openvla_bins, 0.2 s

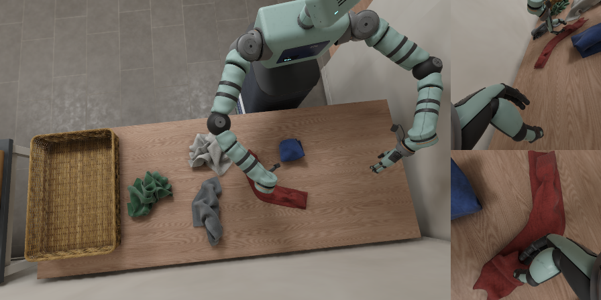R 142 96 1143, -31 -53 79, 29 74 61, 18, tips 12 24 104, 18 54 105, 3 55 105. L 641 52 1037, 1 20 98, 61 -78 15, 46, tips 13 -10 105, 18 -69 106, 3 -69 106. Base. Camera 1186, -1 -20 -98

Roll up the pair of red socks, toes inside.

128 127 122 108 137 126 70 128 127 128 128 129 128 128 129 128 128 128 128 128 128 128 145 128 128 128 128 128 128 128 128 128 128 128 128
